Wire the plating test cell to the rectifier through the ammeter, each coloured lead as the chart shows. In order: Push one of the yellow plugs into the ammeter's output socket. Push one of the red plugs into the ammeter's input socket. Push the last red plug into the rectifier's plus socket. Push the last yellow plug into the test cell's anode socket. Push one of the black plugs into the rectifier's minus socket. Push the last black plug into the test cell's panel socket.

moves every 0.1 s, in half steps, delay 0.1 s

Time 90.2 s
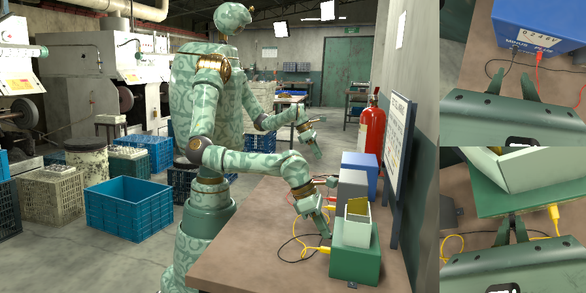C514 R571618468546587482464500407013e481567508 L606598608547586482464501407036e551573680

R498498503 L500500500
hold
hold
R499498502500500500523
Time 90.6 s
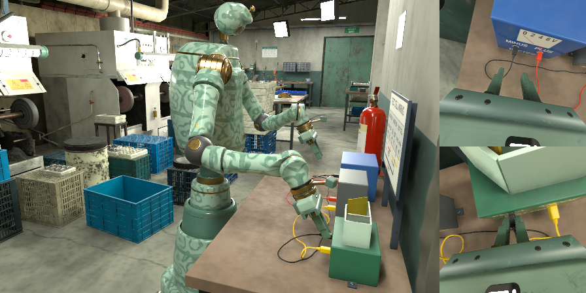C514 R571618468546587482464500407013e480567508 L606599607547586482464501407036e551573680

hold
hold
hold
hold
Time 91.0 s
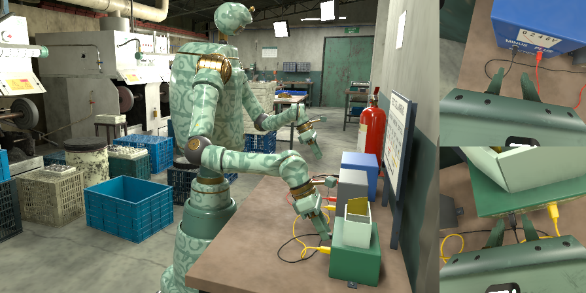C514 R571618468546587482464500407036e480566508 L606599607547586482464501407036e551573680

hold
R496494502
R492488504
R482476506
R473466509
